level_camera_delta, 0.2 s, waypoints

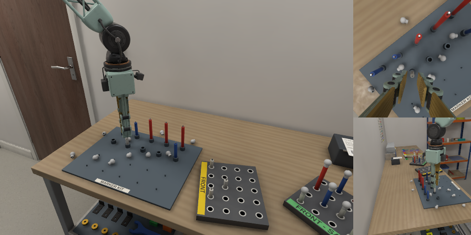R -194 454 725, 0 100 -1, 37 0 -93, 28. Base. Camera 547, 0 48 87, 100 -1 0

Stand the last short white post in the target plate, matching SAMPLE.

R500500499501499500500 B500500500
